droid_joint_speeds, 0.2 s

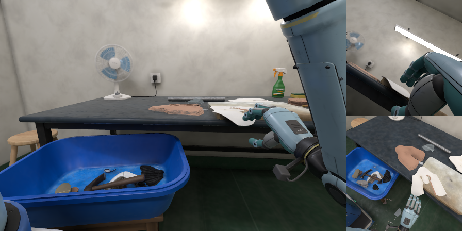R joints 74 25 58 68 -84 -100 29, 661 -485 704, 87 24 -42, 41 11 91, 54, tips 17 20 148, 25 92 149, 5 92 149, -15 92 145, -33 94 130. Camera 155 -288 865, 97 9 -23, 9 -100 -1

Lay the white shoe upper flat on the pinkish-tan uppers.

[-0.08, 0.01, -0.01, 0.00, 0.07, 0.04, -0.01, 0.57, 0.005, 0.021, 0.000, 0.000, -0.020, 0.000, 0.000, -0.016, 0.001, 0.000, -0.019, 0.000, 0.000, -0.016, 0.000]
